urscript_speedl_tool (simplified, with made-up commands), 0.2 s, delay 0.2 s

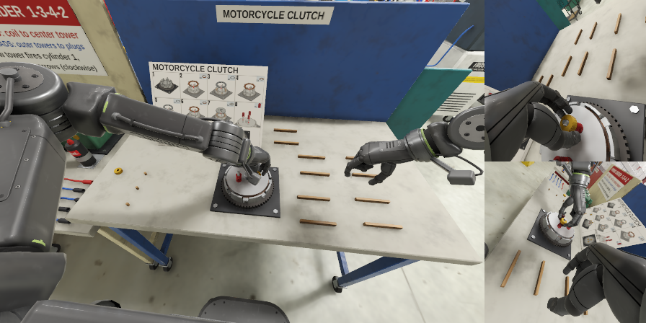R 287 356 266, 0 100 1, -90 -1 44, 27, tips 13 12 105, 12 66 105, 5 37 62, -8 34 55, -18 33 50. L 42 410 314, 0 100 0, -71 0 -71, 27, tips 13 -19 105, 20 -59 105, 5 -59 105, -9 -34 55, -18 -32 50. Base. Camera 509, 0 75 67, 100 0 0

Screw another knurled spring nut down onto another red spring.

right: speedl(in_tool([0.000, -0.003, 0.000, 0.00, 0.00, 0.00]), a=5)
right: rq_move(170)
right: set_thumb([0.000, 0.000, 0.000])
right: set_index([0.000, 0.000, 0.000])
right: set_middle([0.000, 0.000, 0.000])
right: set_ring([0.000, 0.000, 0.000])
right: set_little([0.000, 0.000, 0.000])
left: speedl(in_tool([0.001, -0.001, 0.000, 0.00, 0.00, 0.00]), a=5)
left: rq_move(171)
left: set_thumb([0.002, -0.008, 0.002])
left: set_index([0.000, 0.007, -0.001])
left: set_middle([0.001, 0.005, 0.000])
left: set_ring([0.000, 0.000, 0.000])
left: set_little([0.000, 0.000, 0.000])
set_base([0.000, 0.000, 0.00])
